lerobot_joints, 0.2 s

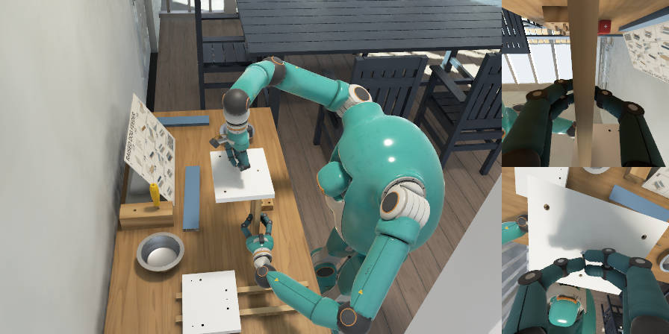R joints 121 34 -74 72 -66 102 -43, 462 11 395, -5 0 -100, 36 -93 -1, 0, tips 0 -9 129, 12 7 131, -12 7 131. L joints 41 50 -56 97 -18 40 -25, 400 10 143, 2 -100 1, 100 2 5, 11, tips 0 14 145, 12 -15 146, -12 -14 146. Torso joints 473. Base. Camera 568 958 1283, -11 -72 -68, -99 12 4
{"right_j1.pos": 121.2, "right_j2.pos": 33.6, "right_j3.pos": -74.4, "right_j4.pos": 71.9, "right_j5.pos": -66.3, "right_j6.pos": 101.8, "right_j7.pos": -43.5, "right_grip.pos": 0, "right_thumb_x.pos": 0.0, "right_thumb_y.pos": -9.1, "right_thumb_z.pos": 129.3, "right_index_x.pos": 11.5, "right_index_y.pos": 7.0, "right_index_z.pos": 130.6, "right_middle_x.pos": -11.5, "right_middle_y.pos": 6.6, "right_middle_z.pos": 130.5, "left_j1.pos": 41.0, "left_j2.pos": 50.1, "left_j3.pos": -55.6, "left_j4.pos": 96.9, "left_j5.pos": -18.2, "left_j6.pos": 40.4, "left_j7.pos": -25.5, "left_grip.pos": 9, "left_thumb_x.pos": 0.0, "left_thumb_y.pos": 13.8, "left_thumb_z.pos": 144.8, "left_index_x.pos": 11.5, "left_index_y.pos": -14.9, "left_index_z.pos": 146.2, "left_middle_x.pos": -11.5, "left_middle_y.pos": -13.9, "left_middle_z.pos": 145.6, "t1.pos": 473.4, "forward.pos": 0.0, "left.pos": 0.0, "turn_left.pos": 0.0}

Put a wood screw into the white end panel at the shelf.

{"right_j1.pos": 121.1, "right_j2.pos": 34.0, "right_j3.pos": -74.4, "right_j4.pos": 73.7, "right_j5.pos": -66.3, "right_j6.pos": 101.3, "right_j7.pos": -42.2, "right_grip.pos": 0, "right_thumb_x.pos": 0.0, "right_thumb_y.pos": -5.3, "right_thumb_z.pos": 126.9, "right_index_x.pos": 11.5, "right_index_y.pos": 3.9, "right_index_z.pos": 128.8, "right_middle_x.pos": -11.5, "right_middle_y.pos": 4.3, "right_middle_z.pos": 129.6, "left_j1.pos": 40.9, "left_j2.pos": 50.0, "left_j3.pos": -55.5, "left_j4.pos": 96.9, "left_j5.pos": -18.3, "left_j6.pos": 40.4, "left_j7.pos": -25.8, "left_grip.pos": 0, "left_thumb_x.pos": 0.0, "left_thumb_y.pos": -17.6, "left_thumb_z.pos": 126.5, "left_index_x.pos": 11.5, "left_index_y.pos": 19.1, "left_index_z.pos": 126.2, "left_middle_x.pos": -11.5, "left_middle_y.pos": 14.2, "left_middle_z.pos": 130.6, "t1.pos": 473.6, "forward.pos": 0.0, "left.pos": 0.0, "turn_left.pos": 0.0}
